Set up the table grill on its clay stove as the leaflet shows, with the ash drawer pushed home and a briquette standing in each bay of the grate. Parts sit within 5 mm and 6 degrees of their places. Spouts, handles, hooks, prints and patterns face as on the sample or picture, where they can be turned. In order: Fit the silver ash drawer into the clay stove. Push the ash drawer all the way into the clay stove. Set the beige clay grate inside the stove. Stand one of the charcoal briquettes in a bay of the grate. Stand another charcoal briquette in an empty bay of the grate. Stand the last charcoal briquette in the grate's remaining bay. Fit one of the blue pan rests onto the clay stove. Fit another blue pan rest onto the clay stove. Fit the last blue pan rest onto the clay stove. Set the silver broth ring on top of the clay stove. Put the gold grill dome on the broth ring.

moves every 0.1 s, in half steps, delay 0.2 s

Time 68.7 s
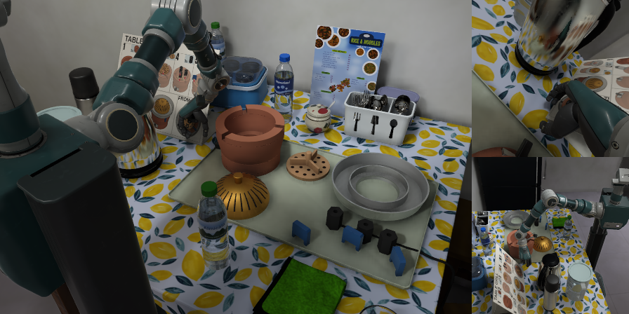C537 R458692536512599495404513526044t515517624i524576625m506576625r490540566l479539560e462578489

R496416496501500506500
R496440498
R498464498
R500484498
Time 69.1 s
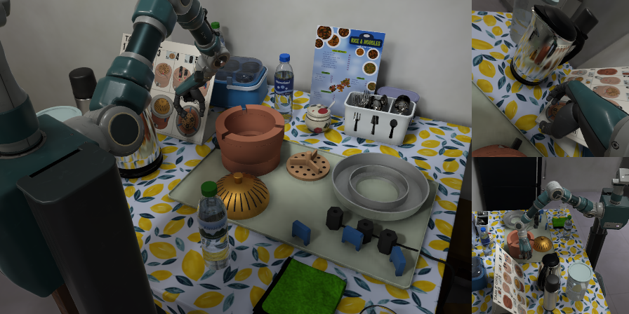C537 R457673536507600497404508526044t515517624i524576625m506576625r490540566l479539560e459565482

hold
hold
R500498496
hold
R500500496
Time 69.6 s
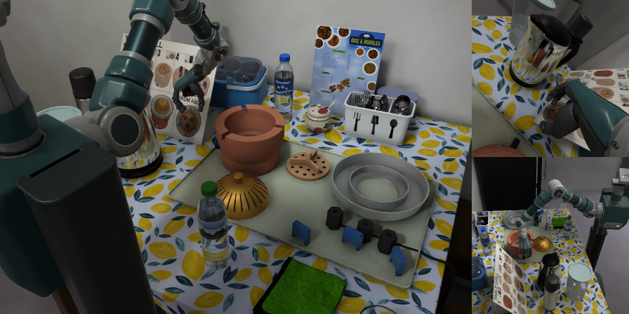C537 R457670536507600496404508526044t515517624i524576625m506576625r490540566l479539560e458562481

Re501504510
Re505500515
Re511498515
Re513498515
Re515496515
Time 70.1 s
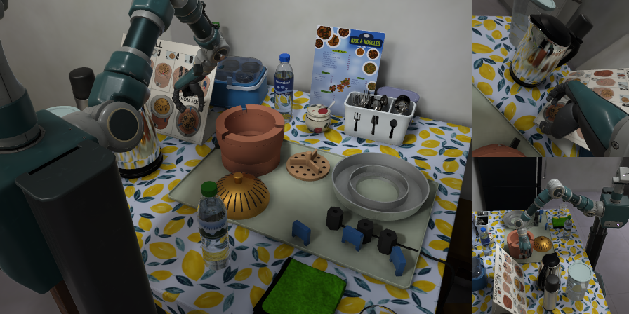C537 R457670536507600496404508526044t515517624i524576625m506576625r490540566l479539560e458561482

Re515494515
R500500496e515496515
Re515496515
Re515498513
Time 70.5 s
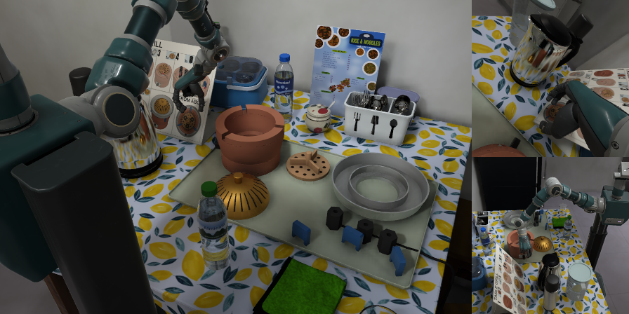C537 R457670536508600496404508526044t515517624i524576625m506576625r490540566l479539560e460558484

Re513500511
R500496496e509500509
R500496496e507502507
Re506506505
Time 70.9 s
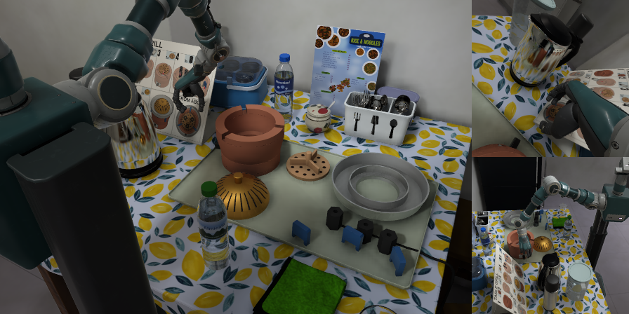C537 R457670536508600496404508526044t515517624i524576625m506576625r490540566l479539560e462556486

hold
hold
R502496496
R513490493502502502500t500505500i500495500m500495500
R527484489502506502500
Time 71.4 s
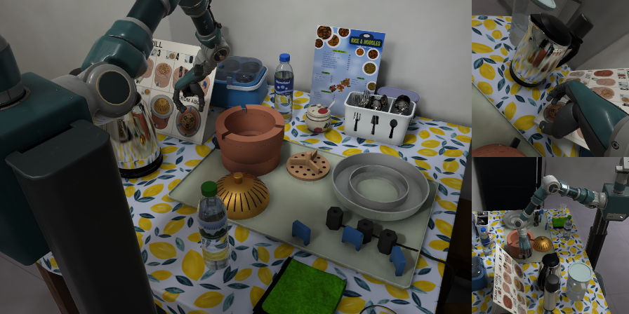C537 R457670536508600496404508526044t515517624i524576625m506576625r490540566l479539560e463556487

R552478479500510502500i500495500m500495500
R577474473500516500500t500501500i500499500m501500500
R602474467502520500500t500505499i500497499m500497499l500500499
R616478463502520502500t500501500i500498500m500499500l501500500e533506487
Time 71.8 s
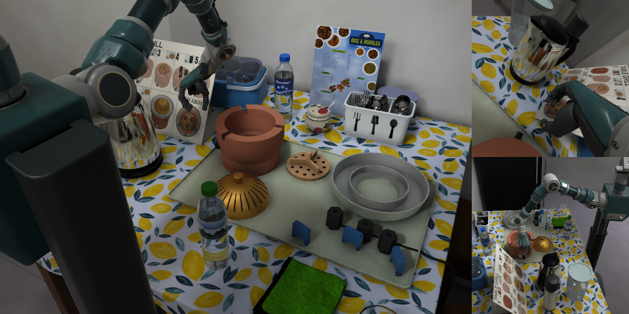C537 R463668534506600496405507530035t515522624i524572625m506571625r490540566l479539560e466553485

R622486459502520502500t500503500m500498500
R622490459500522502500t501509499i499496500m500495499r500500498l500500498
R622494459500522502500t500501500i500499500m500499500r499500500l499500500
R622496461502520500500t500498500i500501500m500501500
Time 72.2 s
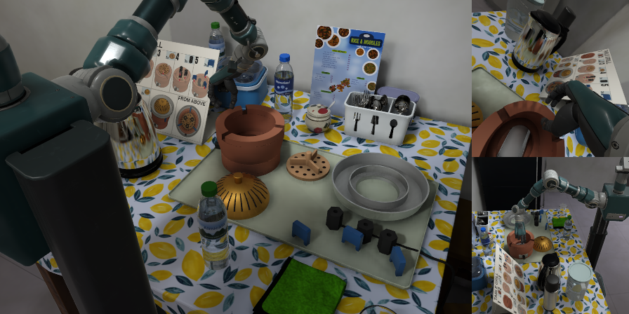C537 R487663527504600497411505544031t515524624i524569625m506570625r490540566l479539560e472552481

R622500461502520500500t499495501r500500502l500500501
R620504459502520500500
R618514459502522500500
R612526460502524500500
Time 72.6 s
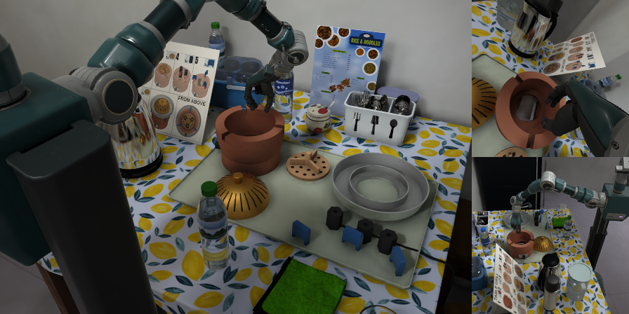C537 R514663519502600497419503558029t515525624i524569625m506569625r490540566l478539560e481560479

R596548465502524500500
R577568471502522500500
R552582479502520500500
R530582483502518500500e523604474
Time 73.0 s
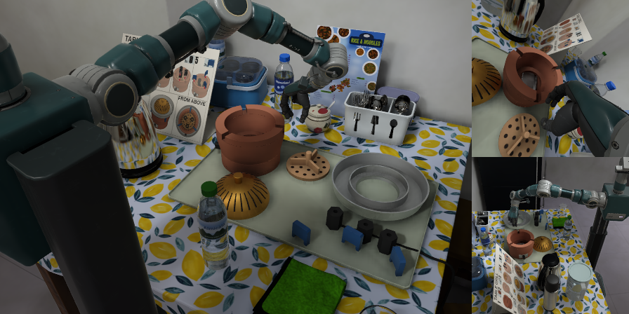C537 R538669511500600498430501572031t515524624i524570625m506570625r490540566l478539560e490579478

R513562487502514498500
R509542489502512498500
R501530494
R498520498
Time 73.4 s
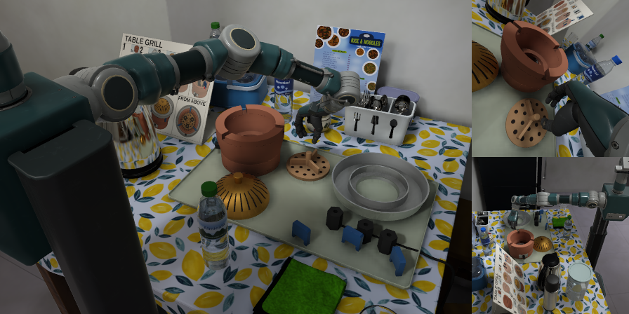C537 R547685508499600499439500579031t515524624i524570625m506570625r490540566l478539560e494600475

R496512500
hold
R494500499
hold
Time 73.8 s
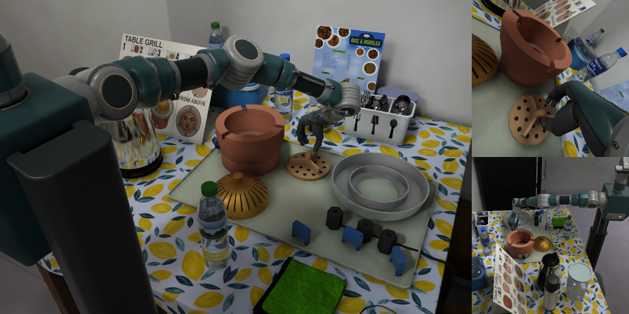C537 R548690508499600500441500581031t515524624i524570625m506570625r490540566l478539560e495604473

R496498498
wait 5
R492498499
R490498499
hold
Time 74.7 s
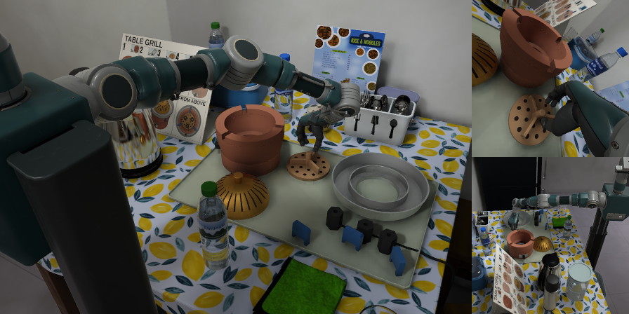C537 R548690508499600500441500581031t515524624i524570625m506570625r490540566l478539560e495604473

hold
hold
R496506498
R496516498
R496528500
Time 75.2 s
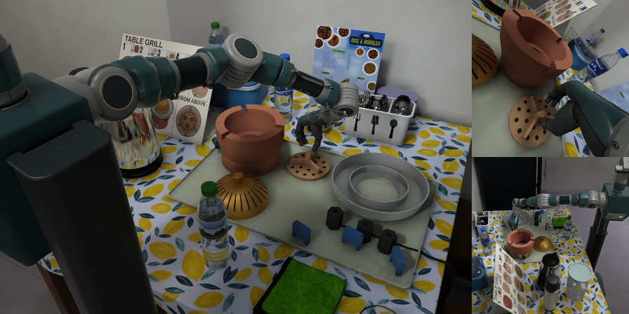C537 R547690508499600500441500581031t515524624i524570625m506570625r490540566l478539560e495603474

R496532500t500504500i500498500m500498500
R496528498t500506500i500496500m500496500
R496516498t500506500i500496500m500496500
R494506499t500505500i500496500m500496500
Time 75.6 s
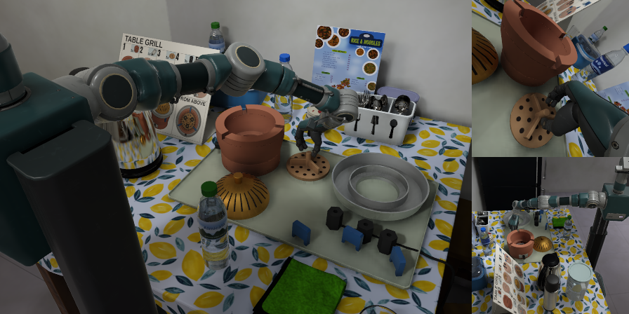C537 R547696508499600500441500581030t515525624i524569625m506569625r490540566l478539560e496609471

Rt500504500i500496500m500496500
Rt500504500i500496500m500496500
Rt500499500i500496500m500496500
Ri500496500m500496500
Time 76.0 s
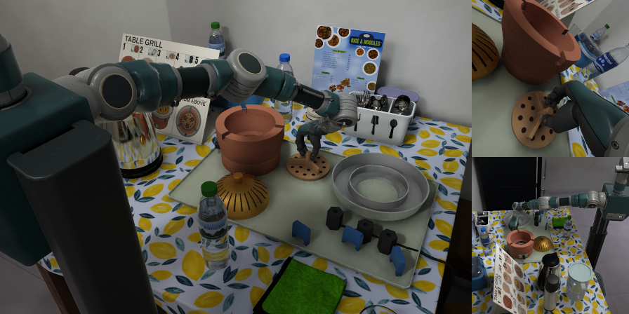C537 R547698508499600500441500581018t515531625i524564625m506564625r490540566l478539560e496611470

Ri500496500m500495500
Rt500501500m500498500
Rt501511497i499497499m500497498r500500498l501500499
Rt501515496i499496498m500496497r500500497l501500497
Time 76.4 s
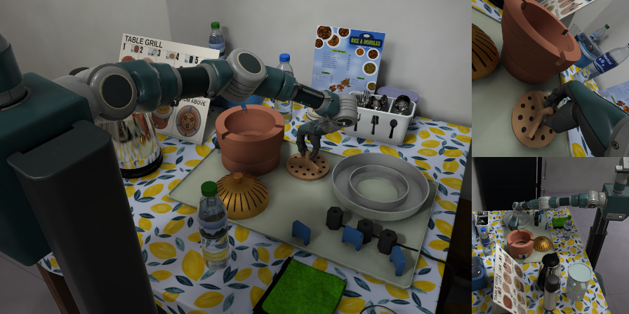C537 R547698508499600500441500581014t515530625i524559625m506560625r490540566l478539560e496611470

R496494498
R496488498t501514496i499494498m499493497r500500497
R494478497t501516494i499492497m499492496r500500497l501500497
R494470497t502518493i498491496m499490495
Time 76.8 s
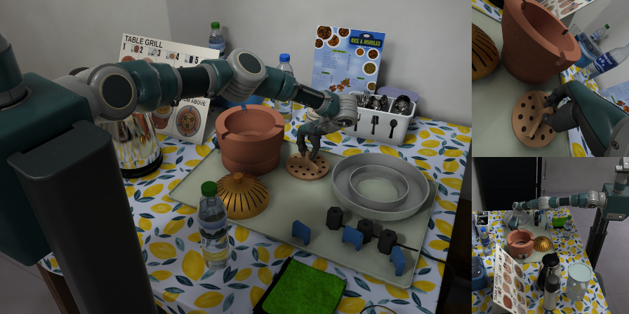C537 R547698508499600500441500581010t515534624i523559625m507560625r490540564l479539557e496611470

R494462497t502521492i498490496m500489495r500500497
R496456498500502500500t502522491i498489496m500488495r500500497l500500498
R504444496500510500500t502524490i498489496m500487494l500500498
R511434493498518500500r499501497
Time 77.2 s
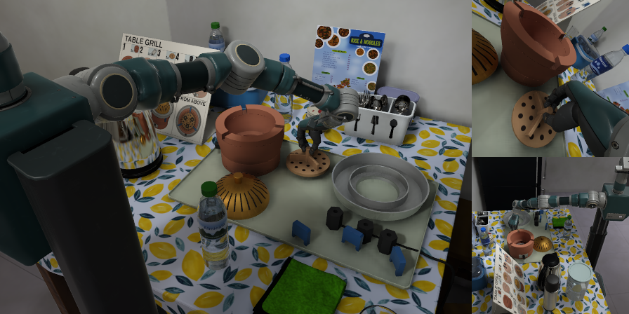C537 R547693508499600500441500581008t516535624i523558624m506559624r491540561l480539555e495606473

R517420492500526500500i498492497m499486493l500501499
R519408492500536500500t500523491i499493497l500501499
R511398493500544500500
R496398498500548500500t500522491i499493497r500501499l500501499
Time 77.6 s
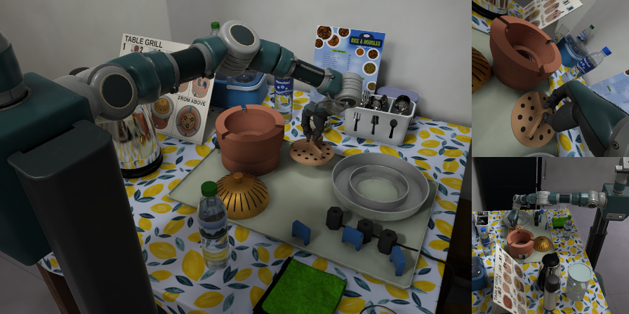C537 R550680507499600500452499588007t517536624i523555624m507560625r490540558l479540552e493595477

R471408507498550498500t499521492i499494498
R446422515498552498500
R421444525500552500500t499519492i499495498m499487493r500502499l500501499
R405468529500548500500
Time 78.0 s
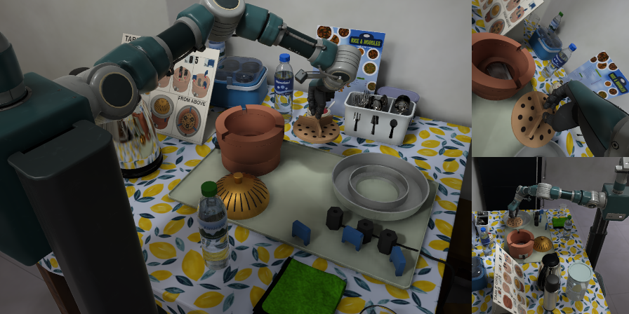C537 R550659507500600500486500599007t517536624i523555624m507560625r490541557l478541551e484574482

R396488532500546500500t499518493i498496498m499487494
R394500532500546500500
R395514530500544502500t499519492m498486493
R399522529500542502500
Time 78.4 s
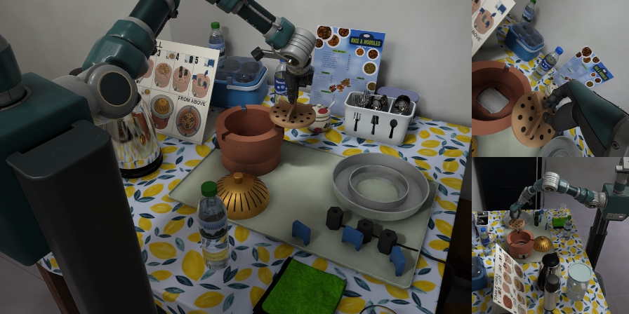C537 R531651513500600500523500597007t516536624i524555624m507561625r490543556l478542550e465551484

R411528526500540500500t499520492i499494498
R426530521498534500500t499522491i499492497m500484492
R449526513498524500500t499522491i499491497m501483492
R469518505500516500500
